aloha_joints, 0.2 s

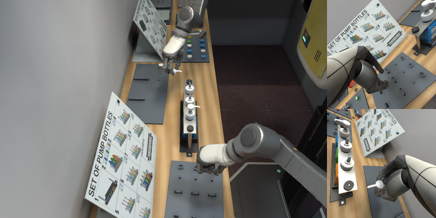R joints 88 67 -129 111 -4 -8 95, 574 -217 1033, 1 0 -100, 67 75 1, 19, tips 16 34 134, 26 69 135, 7 69 135, -11 47 60. L joints 16 77 -57 139 14 -56 68, 451 290 1013, 0 0 -100, -97 26 0, 12, tips 15 -31 134, 16 -71 136, 7 -47 80, -11 -44 71. Torso joints 901. Base. Camera 550 769 1760, 6 -71 -70, -100 -4 -4
[0.280, 1.340, -0.992, 2.426, 0.251, -0.973, 1.181, 0.12, 0.015, -0.031, 0.134, 0.016, -0.071, 0.136, 0.007, -0.047, 0.080, -0.011, -0.044, 0.071, 1.534, 1.177, -2.257, 1.945, -0.064, -0.137, 1.651, 0.18, 0.016, 0.034, 0.134, 0.026, 0.069, 0.135, 0.007, 0.069, 0.135, -0.011, 0.047, 0.060, 0.901, 0.000, 0.000, 0.000]

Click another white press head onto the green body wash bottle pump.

[0.279, 1.341, -0.992, 2.426, 0.251, -0.972, 1.182, 0.11, 0.015, -0.030, 0.134, 0.016, -0.070, 0.135, 0.007, -0.047, 0.081, -0.011, -0.044, 0.071, 1.627, 1.122, -2.301, 2.058, -0.013, -0.241, 1.686, 0.04, 0.016, 0.041, 0.132, 0.025, 0.065, 0.134, 0.007, 0.066, 0.134, -0.011, 0.046, 0.060, 0.901, 0.000, 0.000, 0.000]
